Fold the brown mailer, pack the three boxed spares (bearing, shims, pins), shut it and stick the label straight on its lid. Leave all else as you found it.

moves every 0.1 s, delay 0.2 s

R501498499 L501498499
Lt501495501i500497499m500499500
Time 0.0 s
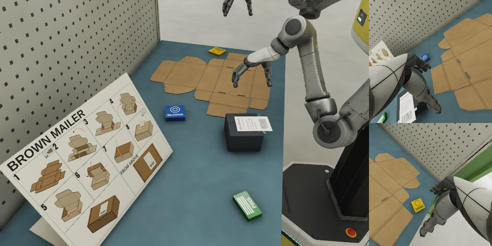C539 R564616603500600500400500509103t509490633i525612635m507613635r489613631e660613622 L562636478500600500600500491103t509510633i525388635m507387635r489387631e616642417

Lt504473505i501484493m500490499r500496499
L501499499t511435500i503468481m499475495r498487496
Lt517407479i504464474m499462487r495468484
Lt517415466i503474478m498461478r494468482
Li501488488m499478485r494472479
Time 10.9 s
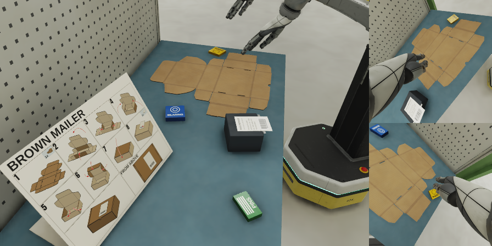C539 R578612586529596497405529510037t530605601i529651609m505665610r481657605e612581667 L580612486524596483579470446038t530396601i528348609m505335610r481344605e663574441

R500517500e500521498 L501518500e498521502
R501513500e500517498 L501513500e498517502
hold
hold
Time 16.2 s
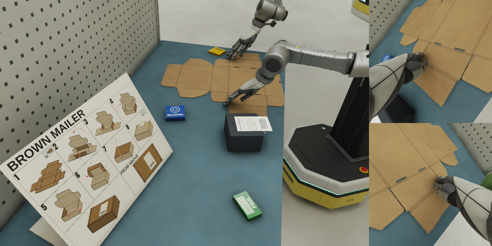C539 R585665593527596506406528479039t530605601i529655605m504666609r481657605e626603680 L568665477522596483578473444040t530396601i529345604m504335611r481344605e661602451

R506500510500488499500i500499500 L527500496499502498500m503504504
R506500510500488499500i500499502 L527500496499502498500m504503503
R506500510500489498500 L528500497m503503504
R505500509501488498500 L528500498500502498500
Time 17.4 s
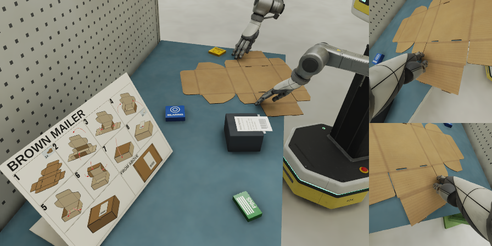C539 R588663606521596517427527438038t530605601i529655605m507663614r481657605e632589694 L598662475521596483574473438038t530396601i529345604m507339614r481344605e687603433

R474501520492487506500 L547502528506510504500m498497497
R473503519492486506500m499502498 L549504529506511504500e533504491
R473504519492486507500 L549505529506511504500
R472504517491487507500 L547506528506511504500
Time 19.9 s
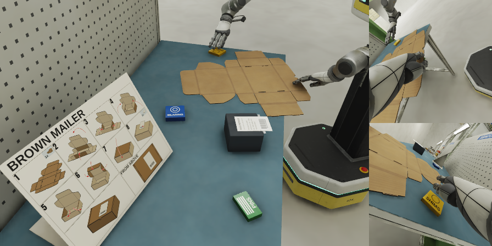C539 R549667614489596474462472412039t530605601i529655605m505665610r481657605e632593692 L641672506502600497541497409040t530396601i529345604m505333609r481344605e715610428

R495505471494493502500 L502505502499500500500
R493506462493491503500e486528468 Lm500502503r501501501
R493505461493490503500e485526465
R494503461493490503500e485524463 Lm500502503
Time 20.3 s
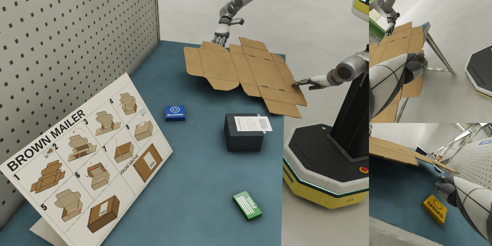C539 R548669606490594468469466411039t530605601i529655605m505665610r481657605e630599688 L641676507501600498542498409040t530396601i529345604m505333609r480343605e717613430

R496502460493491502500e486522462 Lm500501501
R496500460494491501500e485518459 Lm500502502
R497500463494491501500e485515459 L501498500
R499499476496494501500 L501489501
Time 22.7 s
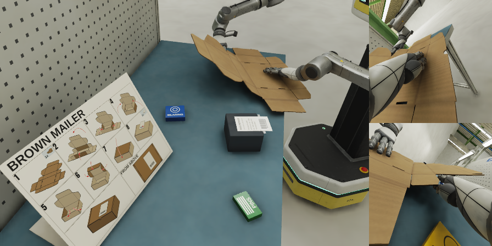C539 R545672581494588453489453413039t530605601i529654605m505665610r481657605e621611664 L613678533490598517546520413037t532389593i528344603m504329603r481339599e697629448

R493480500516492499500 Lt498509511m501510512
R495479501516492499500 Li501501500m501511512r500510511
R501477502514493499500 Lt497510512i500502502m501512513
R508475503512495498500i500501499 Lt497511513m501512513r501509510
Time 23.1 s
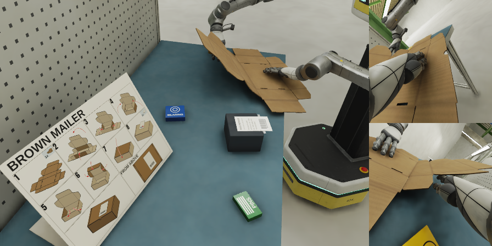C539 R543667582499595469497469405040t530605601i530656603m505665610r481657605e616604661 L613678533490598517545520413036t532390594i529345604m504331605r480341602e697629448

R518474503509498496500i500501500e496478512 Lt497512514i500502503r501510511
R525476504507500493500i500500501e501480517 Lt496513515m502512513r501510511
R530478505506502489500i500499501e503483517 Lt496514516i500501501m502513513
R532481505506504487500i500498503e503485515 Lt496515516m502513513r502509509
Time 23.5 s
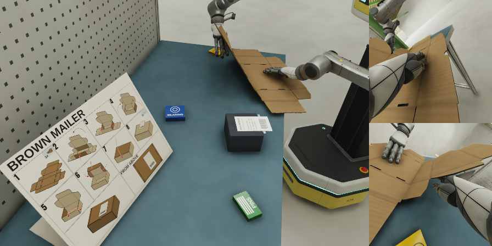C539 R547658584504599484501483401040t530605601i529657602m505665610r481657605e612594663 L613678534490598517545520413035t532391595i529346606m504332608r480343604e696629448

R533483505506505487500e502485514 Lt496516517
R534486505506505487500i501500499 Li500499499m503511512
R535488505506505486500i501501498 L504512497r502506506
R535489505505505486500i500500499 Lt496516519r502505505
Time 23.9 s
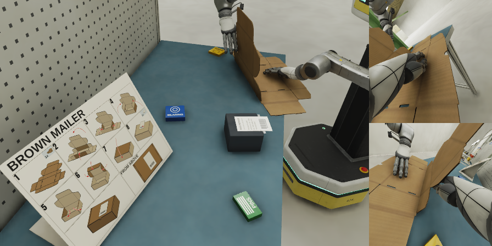C539 R561651587520598492493493400040t530604602i529655605m505665610r481657605e613586671 L613678534491598517545519413035t531392596i529347606m504335610r480346608e696629448

R536491504506505486500 Lt495517519m503510510r502504504
R536493503506506486500
R535495502507507486500 Lr502503503
R534498502507507487500 Lt495520520
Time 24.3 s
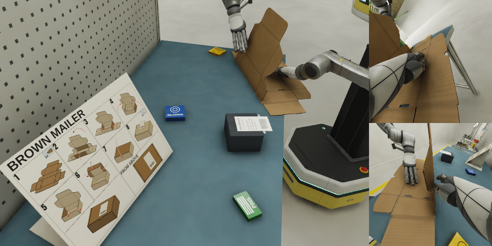C539 R576648589538593498485504401039t530605601i529655604m505665610r481657605e616582677 L613678534491598517546519413035t532392596i529346605m504335611r481346608e696629448

R531502501507505492500e503495506 Lt495521521m503510509r502502502
R527507501506503497500e503494506 Lt494522522r501501502
R520510498506499504500e501498502 Lt494522521r501501501
R512512496507495509500 Lt494523522r501501501
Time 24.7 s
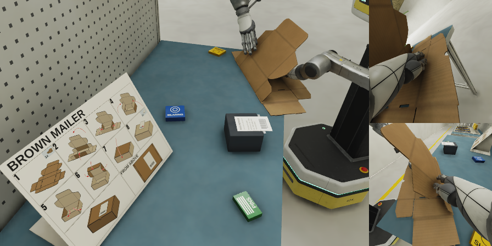C539 R589648591550586503477517404038t531605600i529655604m505665610r481657605e618579681 L613678534491598517546519413035t532391596i529346605m504335611r481346608e696629448

R505510493509492512500t500499501 Lt494524523m503510509r501502502
R501507491510490513500i500499501 Lr501500500
R499507492512489512500t499497503 Lt494525523r501499499
R499507494513489510500i500499502 Lt494526524m503510510
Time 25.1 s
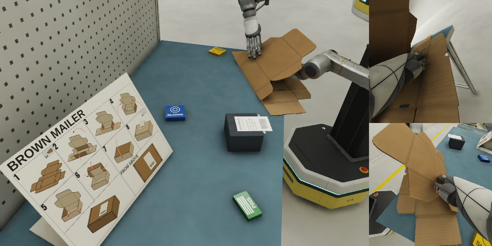C539 R593652590538591514480523405038t531607599i529656603m505666609r481657605e618577681 L613677534491598517546519413035t532392596i529346605m504336611r481346608e696629448

R500507497510492506500 Lr501499498
Rt499497504i501498503m501498502 Lt493526524r499498498
Rt499497504i502496505 Lt493527524m503509509
R503507500506498499500 Lt493528525
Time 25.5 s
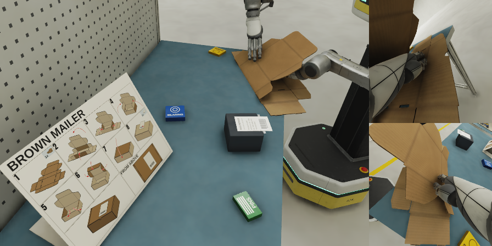C539 R591652588524594525485529405040t531606599i528658601m504667609r481657605e615576677 L613677534491598517546519413035t531392597i529346605m505336611r482345607e695629448

Rt499496505i502495506m501498502 Lt493529525m503508509
Rt499497504i502495506 Lt493528525m503508508
Ri503495506m501498502 Lt493527524m503507507
Rt499496504i503494506m501498503
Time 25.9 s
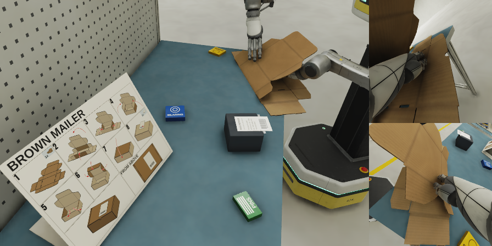C539 R591652588524594525485528405039t531606599i528657602m504666609r481657605e615576677 L613677534491598517546519413035t531392597i529346605m505336612r481343605e696629448

Rt499496505i503494507
Lm503506507
Rt499496505i503494507 Lt493526524
Rt499495505i503493507m502498502 Lm503506506
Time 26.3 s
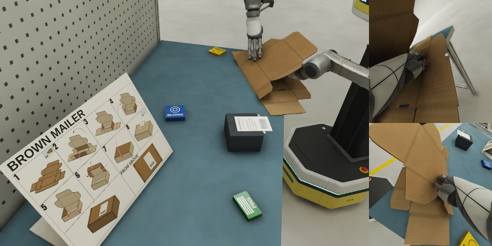C539 R591652588524594524485528405039t531606600i528656603m504666610r481657605e615576677 L613677534491598517546519413035t531392597i529346605m505336611r481343605e696629448

R504507501t499495505 Lt494526524m503507507
Ri504493507
Rt499497504i504493508 Lt493527525m503506506
Rm501499501
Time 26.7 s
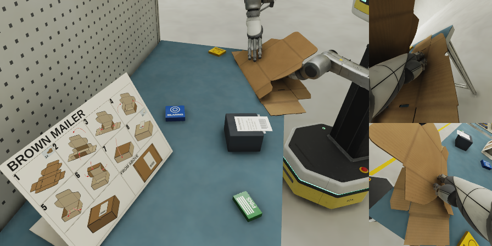C539 R591652588524594524485528405040t530604601i528656603m505665611r481657605e615576677 L613678534491598517546519413035t531392596i529346605m505335611r481343605e696629448

Rt499496505 Lm502506506
Rt499497504 Lt493528525
Rt499496505
Ri504492508 Lt493528526
Lt493527525
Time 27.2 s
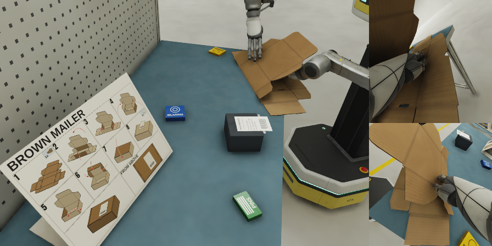C539 R591652588524594524485528405039t530605601i529656604m505665611r481657605e615576677 L613678534491598517546519413035t532392596i529346605m505335610r481343605e696629448

hold
Ri504492508
Lt493527525
Rm501500500 Lt493528526m502505506
Ri504492509 Lt493529526
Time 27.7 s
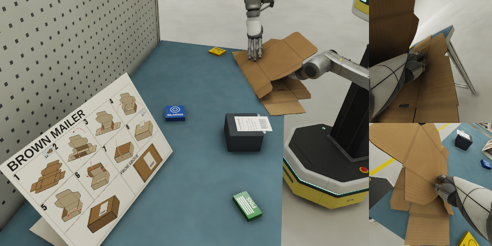C539 R591652588524594524484529405039t530604601i529655604m505665611r481657605e615576677 L613677534492598517546519413035t531392596i529346605m505335610r481343605e695629448

Lt493528525
Rt499496504 Lm502505505
Lt493530526m502504504
Lt493528525
Lt493527524m501504504
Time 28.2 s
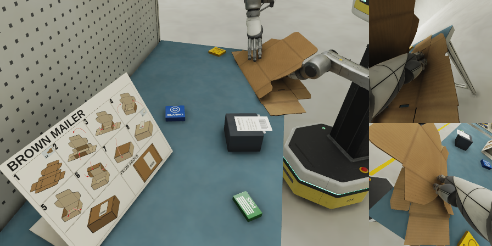C539 R591652588524594524484528405040t530604602i529656604m505665610r481657605e615576677 L613677534491598517546519413035t531392596i529346605m505335611r481343605e696629448

hold
Lt493529526
Ri504491509
Lt493528525
Rm500501500 Lt494525524
Lt494526524
hold
Rm500498502 Lt493527525
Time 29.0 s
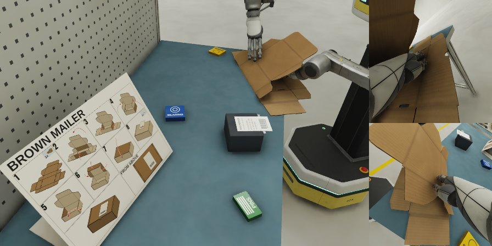C539 R591652588524594524484529405041t530603602i529655604m505666610r481657605e615576677 L613677534492598517546519413035t531392596i529346605m505335610r481343605e695629448

Rm500497504
Rm500497502
Rt500500501i504491509m500499500
hold
Rt499498502m500501499
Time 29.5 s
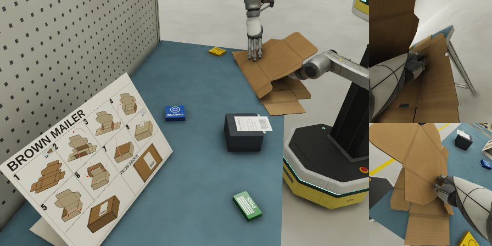C539 R591652588524594524485529405040t530603602i529655604m505665611r481657605e615576677 L613678534492598517546518413035t532391596i529346605m505334610r481343605e695629448

Rt500498502m500500501 Lt493528525
hold
Ri504490509m500500501
Rt500499501m500500499 Lt494526524
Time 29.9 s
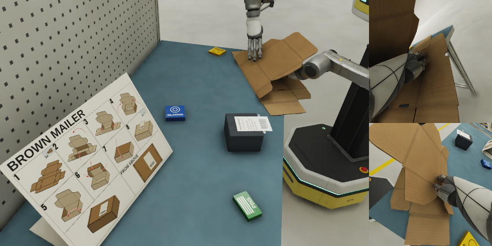C539 R591652588524594525485529405041t530604602i529655604m505666610r481657605e615576677 L613677534492598517546519413035t532391596i529346605m505335610r481343605e695629448

Rm500501498 Lt494525524
Rt500499500i504489510
Rt500500499m500499501 Lt494525523m501504505
Lt493527525
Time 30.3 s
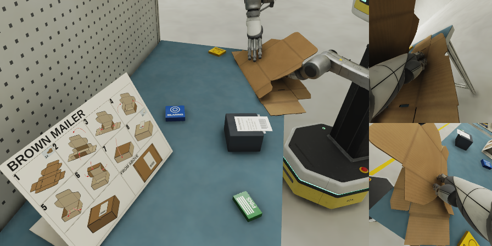C539 R591652588524594525485529406041t530604601i529655603m504667609r481657605e615576677 L613678534492598517546518413035t532391596i529346605m505334610r481343605e695629448

Rt500502499 Lt493526525
Rt501503497 Lt493528525
Rt500501500i504488512 Lt493528526
Ri504489511 Lm501504505
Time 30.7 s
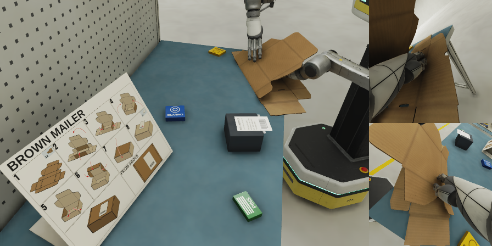C539 R591652587524594525485529406039t530605601i529655603m504666609r481657605e615576677 L613678534492598516546518413035t532391596i529346605m505334610r481343605e695629448

Ri504490511m501499502
Ri504489511 Lt493529526m501505505
Ri504489512 Lm500506506
Rm501500501
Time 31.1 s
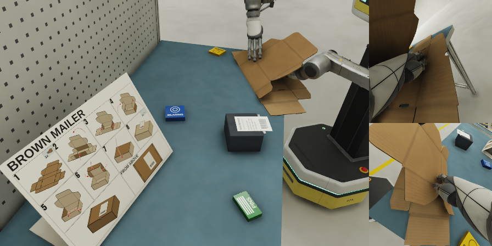C539 R591652588524594525485529405039t531605601i529655604m505666609r481657605e615576677 L613678534492598517546519413035t532391596i529346605m505334610r481343605e696629448

Rm501500500 Lm500504504
Lt493528525
Ri504489511 Lt493527525
Rm500499501 Lt493527524
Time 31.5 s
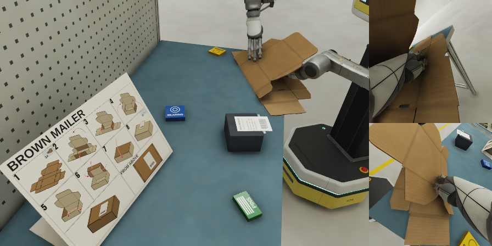C539 R591652588524594524484529405039t531605601i529655604m505666610r481657605e615576677 L613677534492598517546519413035t531392597i529346605m505335611r481343605e695629448

Rm500500499 Lm501504504
Rm500499500 Lt493528526
Lt493529526
Rm501501498
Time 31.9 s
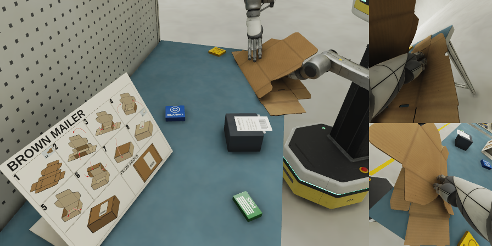C539 R591652588524594524484528405039t531605601i529655605m504665611r481657605e615576677 L613678534492598517546518413035t532391596i529346605m505334610r481343605e695629448

Lt493529526
Rm501501497
Rm501501496
Rm501502495 Lm501504505
Rm501503494 Lt493528525
Rm500501498
Rm499498504
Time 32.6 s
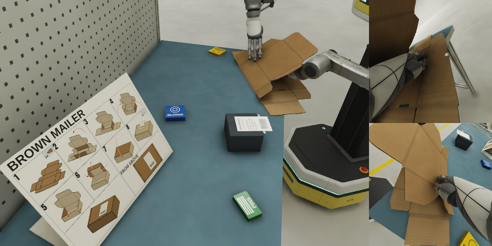C539 R591652588524594524484528405039t531605601i529655604m505666609r481657605e615576677 L613677534492598517546518413035t531392596i529346605m505335610r481343605e695629448

Rm499497505 Lt493527524
Lt493526524
Rm500500501
hold
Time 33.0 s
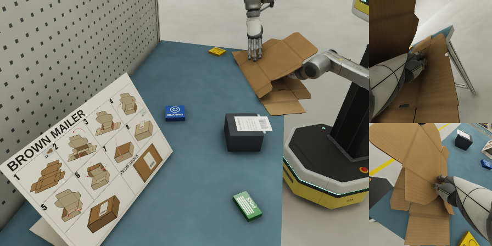C539 R591652588524594524485529405039t531605601i529655604m505666610r481657605e615576677 L613677534492598517546519413035t532392596i529346605m505334610r481343605e695629448

Lt493528525m500504504
Ri504489511 Lt493527525
Rm500499501 Lt494524523
hold
hold
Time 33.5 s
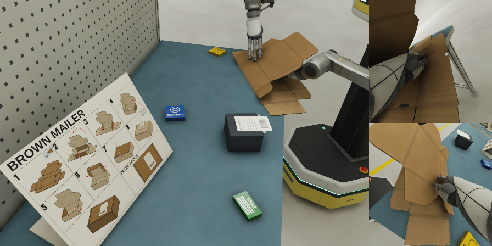C539 R591652588524594524485529405039t531605601i529655604m504666610r481657605e615576677 L613678534492598516546518413035t532391596i529346605m505334610r481343605e695629448

Rm500500499 Lm500505505
Ri504488510m500501498 Lm500505506
Rm501500499 Lt494525524
hold
Ri504487512m500499501
Ri504488511m500499502 Lm500506506
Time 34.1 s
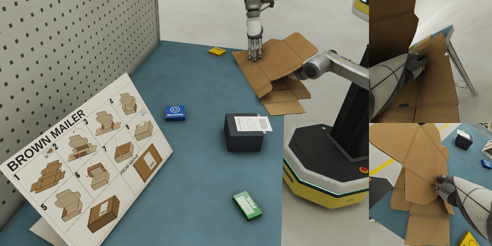C539 R591652588524594525485529405039t531605601i529655604m505666609r481657605e615576677 L613678534492598516546518413035t532391595i529346605m505334609r481343605e695629448

hold
Lt494526524
Lm500506507
Ri504489511
Lt494524523
